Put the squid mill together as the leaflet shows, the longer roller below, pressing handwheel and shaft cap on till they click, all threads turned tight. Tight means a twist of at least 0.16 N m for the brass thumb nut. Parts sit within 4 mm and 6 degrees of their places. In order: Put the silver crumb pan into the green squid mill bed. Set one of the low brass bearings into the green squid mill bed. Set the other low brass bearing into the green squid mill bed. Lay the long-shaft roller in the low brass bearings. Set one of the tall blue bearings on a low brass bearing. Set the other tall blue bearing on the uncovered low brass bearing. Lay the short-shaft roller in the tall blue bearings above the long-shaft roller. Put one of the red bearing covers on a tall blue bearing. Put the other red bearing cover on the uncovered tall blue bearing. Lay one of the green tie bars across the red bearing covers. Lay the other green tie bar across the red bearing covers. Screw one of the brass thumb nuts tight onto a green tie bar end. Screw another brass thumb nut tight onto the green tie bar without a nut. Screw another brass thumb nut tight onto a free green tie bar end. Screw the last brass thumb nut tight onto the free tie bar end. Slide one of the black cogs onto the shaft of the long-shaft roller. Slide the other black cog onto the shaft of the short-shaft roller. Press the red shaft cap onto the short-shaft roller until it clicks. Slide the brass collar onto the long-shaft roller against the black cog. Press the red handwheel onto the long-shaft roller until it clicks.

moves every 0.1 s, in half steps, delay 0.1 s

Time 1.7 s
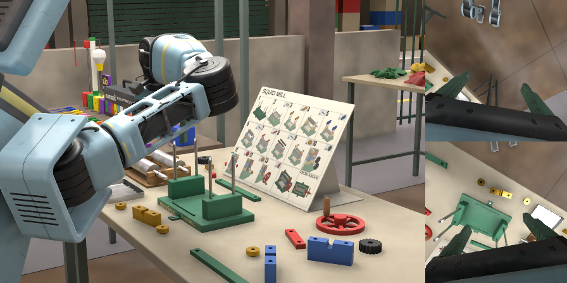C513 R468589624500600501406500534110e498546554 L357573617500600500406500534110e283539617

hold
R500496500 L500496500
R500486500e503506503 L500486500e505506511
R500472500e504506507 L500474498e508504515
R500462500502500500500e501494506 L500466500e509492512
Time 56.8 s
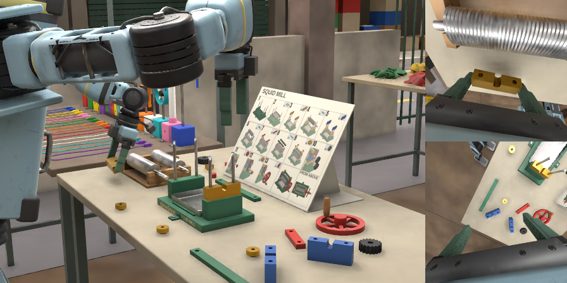C513 R510562552500600500529500596110e483522482 L422627707469594490538503408092e369546719

L493484496517500467500
L490488494517502467500
L490492492515502468500
L490494492515502468500
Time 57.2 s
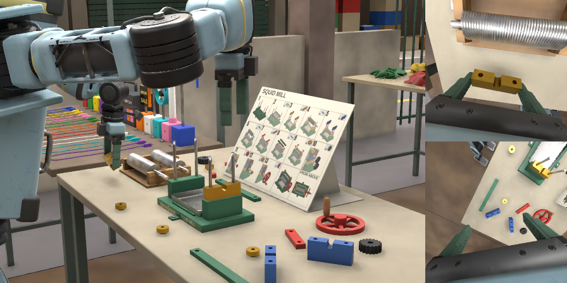C513 R510562552500600500529500596110e483522482 L421624706494600503539505408092e354543721

L488496493514502466500
L490498492514502466500
L489502490512502466500
L490504492512502466500
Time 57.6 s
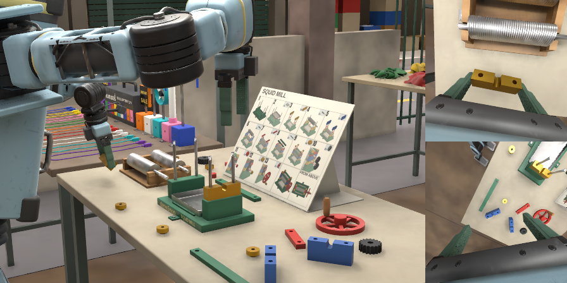C513 R510562552500600500529500596110e483522482 L419624704520597514539506408092e341541720

L490506494514502466500
L493506496514502466500
L493506496512502464500
L495508495512502464500
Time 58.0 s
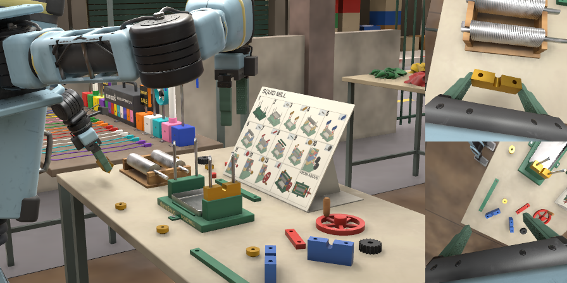C513 R510562552500600500529500596110e483522482 L417625703544587523539504408092e331542718

L495510497514502464500
L498510499514502464500
L500508500512502464500
L502508500510500467500
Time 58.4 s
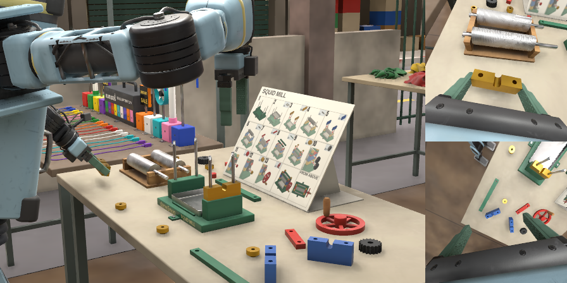C513 R510562552500600500529500596110e483522482 L416628702566570529539502408092e326544716

L502514500510500473500e512524497
L502522500506502482500
L504526501503502489500
L500530498
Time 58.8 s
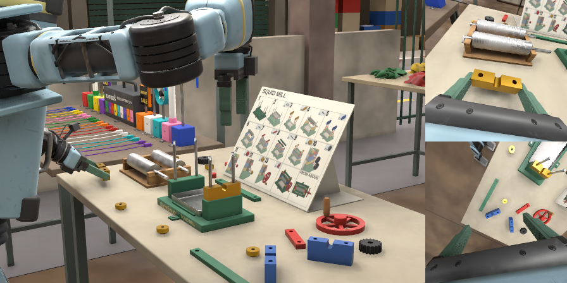C513 R510562552500600500529500596110e483522482 L417631702578554532538500408092e328549715

L500516498
hold
hold
hold
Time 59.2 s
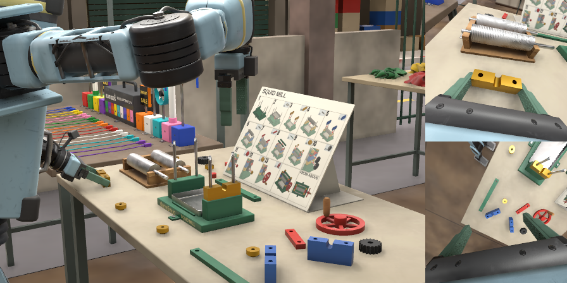C513 R510562552500600500529500596110e483522482 L416636701579552532538500407092e329552715

hold
L500498500
L500500500
L500504500
L500506500
L500498500
hold
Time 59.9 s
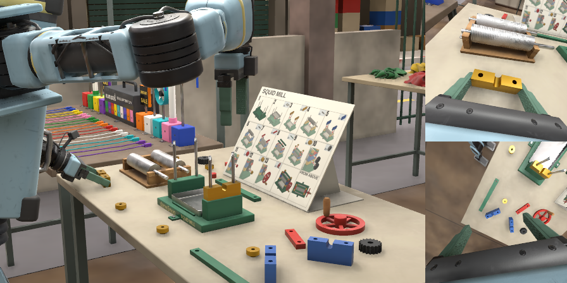C513 R510562552500600500529500596110e483522482 L417636702579552532538499407092e329552715

hold
hold
hold
hold
L500500500500500500516
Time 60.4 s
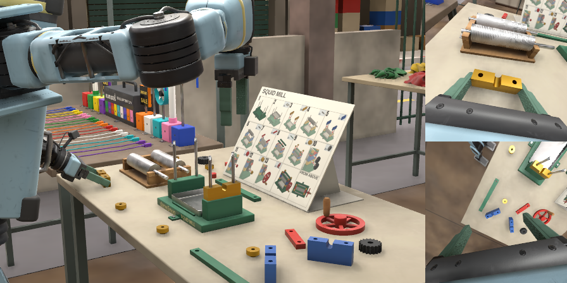C513 R510562552500600500529500596110e483522482 L417636702579552532538500407092e329552715

hold
hold
hold
L498498500
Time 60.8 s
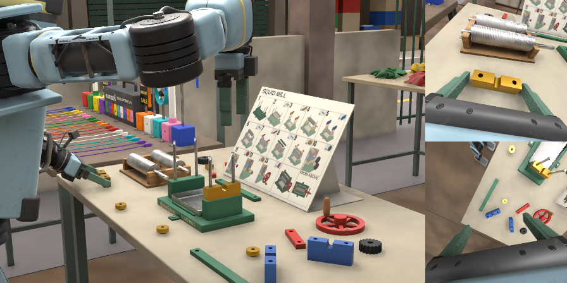C513 R510562552500600500529500596110e483522482 L417636702579552532538499407108e329552715

L496490499
L493476496
L486458495
L484450494
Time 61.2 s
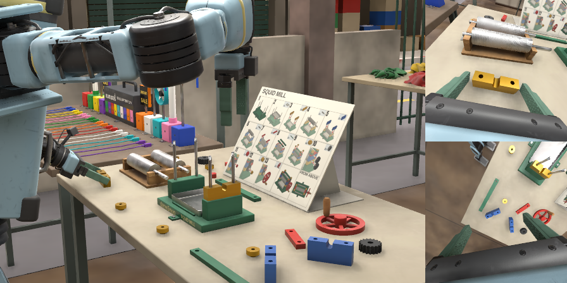C513 R510562552500600500529500596110e483522482 L415632701579552532538500407108e328551715

L486458495
L491472496
hold
L500496500
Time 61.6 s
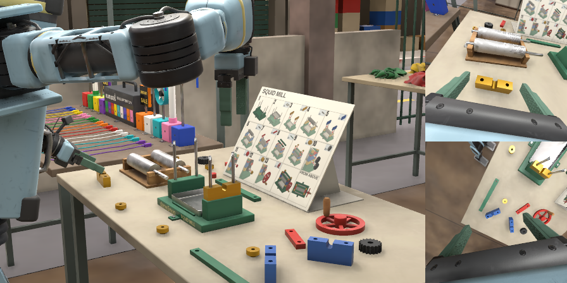C513 R510562552500600500529500596110e483522482 L413624700579552532538500407108e323544715

hold
hold
L500500500499498504500
L502500501497498511500
L505496503492500518500
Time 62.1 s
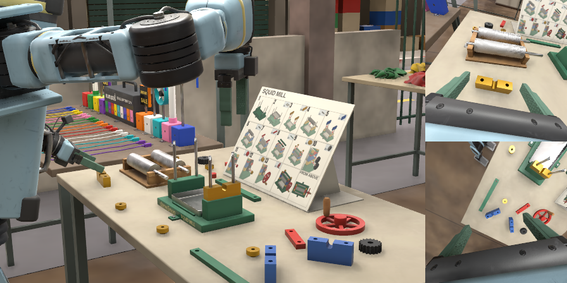C513 R510562552500600500529500596110e483522482 L413624700578553532538500408108e322544715

L505494503490500525500
L505494503489500530500
L507494502487500532500
L507494502485500532500
